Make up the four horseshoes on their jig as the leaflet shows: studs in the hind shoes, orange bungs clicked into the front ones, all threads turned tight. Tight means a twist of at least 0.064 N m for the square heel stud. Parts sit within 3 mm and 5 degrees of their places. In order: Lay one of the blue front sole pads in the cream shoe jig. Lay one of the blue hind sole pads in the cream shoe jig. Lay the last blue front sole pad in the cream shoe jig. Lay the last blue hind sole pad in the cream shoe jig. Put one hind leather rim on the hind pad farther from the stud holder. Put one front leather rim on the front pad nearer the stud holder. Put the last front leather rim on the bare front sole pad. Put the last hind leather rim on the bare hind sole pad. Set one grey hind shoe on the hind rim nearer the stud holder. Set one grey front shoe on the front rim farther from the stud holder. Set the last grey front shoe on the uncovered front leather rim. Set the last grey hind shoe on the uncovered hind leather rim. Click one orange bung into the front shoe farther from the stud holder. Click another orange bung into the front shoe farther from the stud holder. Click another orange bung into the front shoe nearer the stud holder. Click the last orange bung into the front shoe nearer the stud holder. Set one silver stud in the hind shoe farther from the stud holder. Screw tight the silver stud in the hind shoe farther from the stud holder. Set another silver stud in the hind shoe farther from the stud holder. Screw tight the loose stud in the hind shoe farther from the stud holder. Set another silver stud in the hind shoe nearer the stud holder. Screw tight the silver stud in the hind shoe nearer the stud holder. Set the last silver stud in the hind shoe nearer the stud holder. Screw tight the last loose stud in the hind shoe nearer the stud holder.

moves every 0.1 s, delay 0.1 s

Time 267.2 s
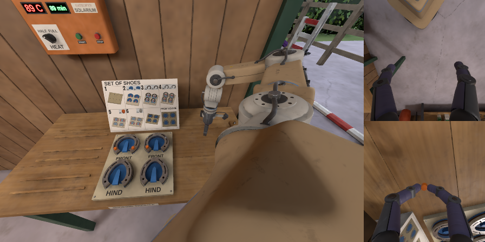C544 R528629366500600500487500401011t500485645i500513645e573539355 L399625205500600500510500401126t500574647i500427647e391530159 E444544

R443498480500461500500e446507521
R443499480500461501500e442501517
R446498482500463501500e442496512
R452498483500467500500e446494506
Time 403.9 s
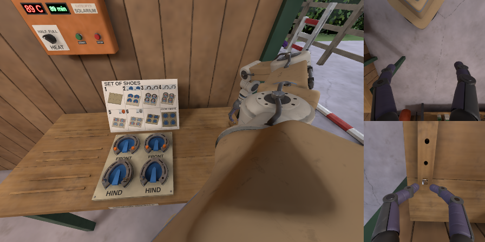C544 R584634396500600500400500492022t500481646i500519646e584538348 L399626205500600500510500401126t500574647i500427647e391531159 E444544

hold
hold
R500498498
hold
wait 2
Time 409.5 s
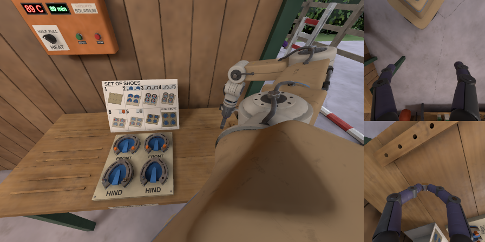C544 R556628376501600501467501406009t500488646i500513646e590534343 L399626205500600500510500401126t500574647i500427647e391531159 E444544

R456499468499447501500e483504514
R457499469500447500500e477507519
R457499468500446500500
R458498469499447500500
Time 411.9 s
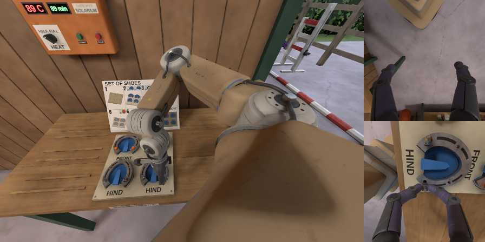C544 R483632310500600500492500600009t500488646i500513646e501537352 L399626205500600500510500401126t500574647i500427647e392531159 E444544

hold
hold
R501499500
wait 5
R501501501
R500503501
R500503500
R501502500
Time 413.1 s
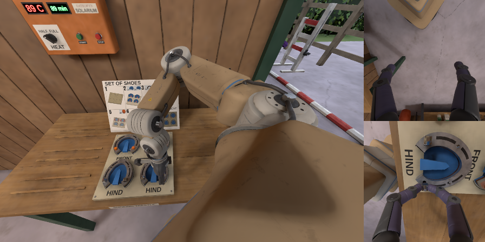C544 R483634310500600500492500600009t500488646i500513646e501538352 L399626205500600500510500401126t500574647i500427647e392531159 E444544

R501501500
R501500500
R501500499
R501501500
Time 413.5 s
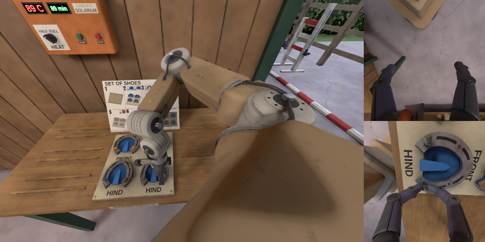C544 R483634310500600500492500600009t500488646i500513646e501538352 L399626205500600500510500401126t500574647i500427647e392531159 E444544

R501501500
R501501500
hold
hold
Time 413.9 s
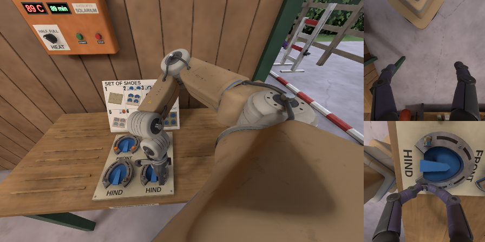C544 R482635310500600500492500600009t500488646i500513646e501539352 L399626205500600500510500401126t500574647i500427647e392531159 E444544

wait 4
R501500500501504500500
R501500501501524500500
R501500500500544501500
R501500500500553501500e502503502
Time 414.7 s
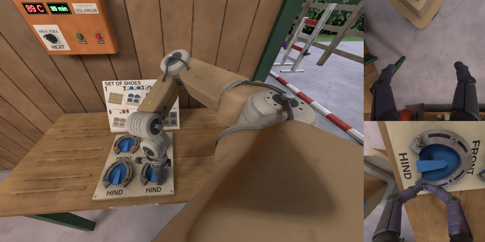C544 R483635310500600501525499597009t500488646i500513646e501540352 L399626205500600500510500401126t500574647i500427647e392531159 E444544

R501500501500557500500
R501500500500556500500
R501500500500556501500e501503500
R501500500500556501500
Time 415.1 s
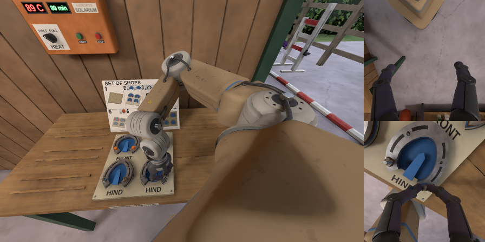C544 R482635310500600501589500546009t500488646i500513646e501541352 L399625205500600500510500401126t500574647i500427647e392531159 E444544

R502500500500557500500
R502500500500557500500
R502500500500557500500e502502502
R502500500500556501500
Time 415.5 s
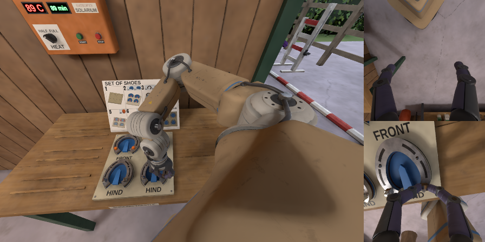C544 R482635310500600501593500463009t500488646i500513646e502542352 L399626205500600500510500401126t500574647i500427647e392531159 E444544

R502500500500556501500e499496500
R502500500499555500500e497492498
R502500500499555500500
R501500500500555500500
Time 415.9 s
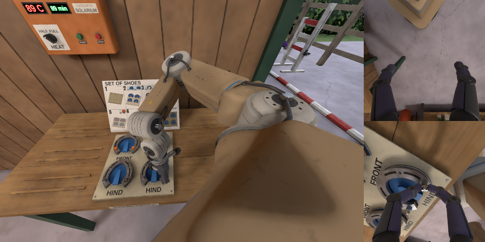C544 R483635310499600500535501406009t500488646i500513645e502540352 L399626205500600500510500401126t500574647i500427647e392531159 E444544

R501500500500556500500
R501500499500556500500
R501500500500556500500e501502501
R501500500500554501500
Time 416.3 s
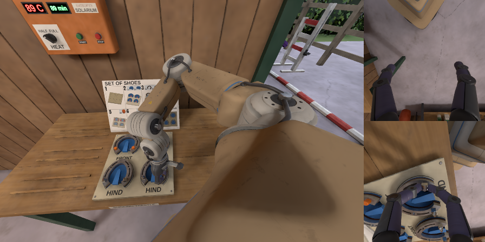C544 R482635310500600501452501412009t500488646i500513645e502542352 L399626205500600500510500401126t500574647i500427647e392531159 E444544

R501499499500555501500e499497500
R501499499499555501500e498492499
R501500500499555500500
R501500500500557500500
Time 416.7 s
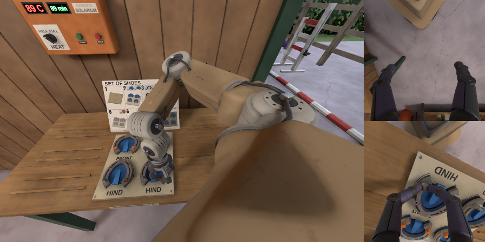C544 R483636310500600500406500467009t500488646i500513645e502541352 L399626205500600500510500401126t500574647i500427647e392532159 E444544

R501499500500551500500
R501499500500532501500
R501500500
R501500500500502500500
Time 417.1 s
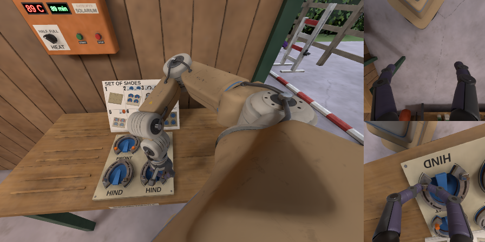C544 R483636310500600500403499526009t500488646i500513645e502542353 L399626205500600500510500401126t500574647i500427647e392532159 E444544

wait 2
Rt500508497i500490496
Rt500503499i500496499
Rt500499500i500501500
Rt500497500i500503500
Rt500495500i500505500
Rt500493500i500507501
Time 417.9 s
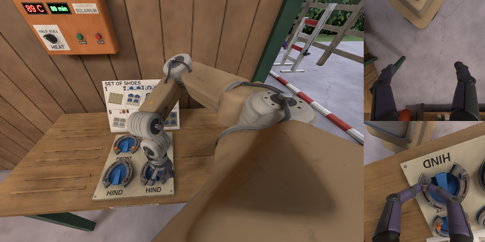C544 R482636310500600500404500527014t500485646i500515646e502542353 L399626205500600500510500401126t500574647i500427647e392532159 E444544

Ri500504501
Rt500497500
R501498499500496500500i500501500
R501498500500476500500e498495499
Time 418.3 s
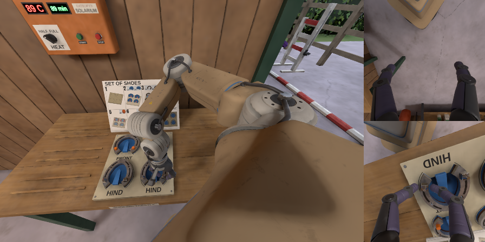C544 R483636310500600500403500526024t500479646i500520647e502542352 L399626205500600500510500401126t500574647i500427647e392531159 E444544

R501499500500455500500
R501499500500445500500
R501498500500444500500
R501498500500444500500e498493499
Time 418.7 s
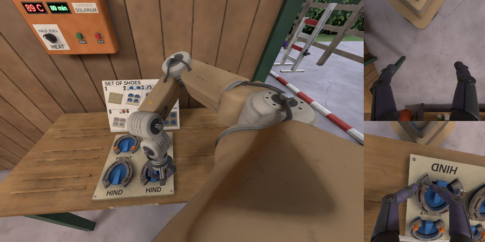C544 R483635310500600500409500460025t500479646i500520646e502541352 L399625205500600500510500401126t500574647i500427647e392531159 E444544

R501498500500445500500
R501498500500445500500
R501499500501443500500
R501499499501443500500
